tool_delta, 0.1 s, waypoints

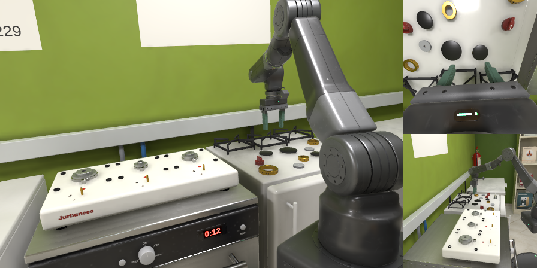R 295 242 1107, 0 100 0, -93 0 -36, 70. Base. Camera 1215, -1 23 97, 100 7 0

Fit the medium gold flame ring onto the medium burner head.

R489389530500499500500 B501500500
